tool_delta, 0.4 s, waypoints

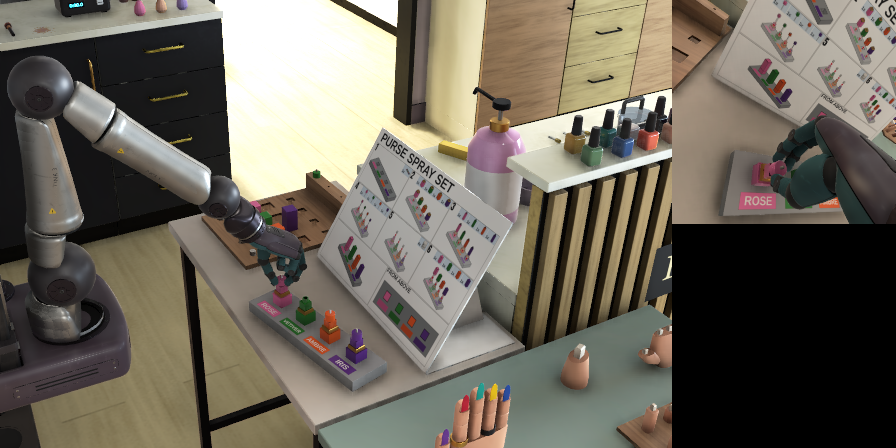R -102 948 1380, -1 100 0, 95 1 31, 10, tips 15 35 124, 24 61 125, 6 58 125, -10 43 56, -22 42 51. Base. Camera 1033, 0 51 86, 100 -1 0

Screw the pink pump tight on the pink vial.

R502500501500500533490t504524490i497485494m500491496r500500500l501499501 B500500500
